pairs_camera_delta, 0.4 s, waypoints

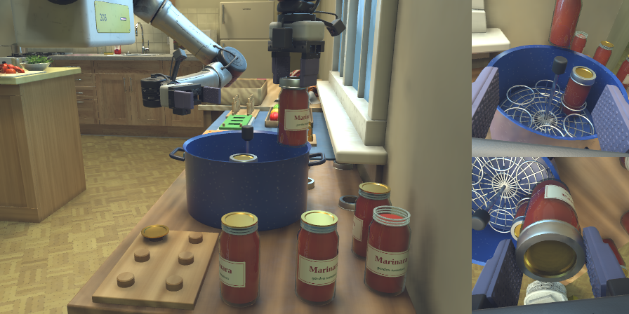R 112 -150 810, 0 96 28, 66 21 -73, 57. L -80 -142 1022, 78 18 -61, -63 22 -74, 86. Base. Camera 378, 0 -96 -28

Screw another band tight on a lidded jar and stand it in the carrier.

R: position x=-7 y=-21 z=+72 rotation rx=-0.2 ry=-48.8 rz=-14.2 grip=-10 | L: position x=+99 y=+12 z=-40 rotation rx=-0.1 ry=-7.7 rz=-2.3 | base forward=+0 left=+0 turn_left=+0.0
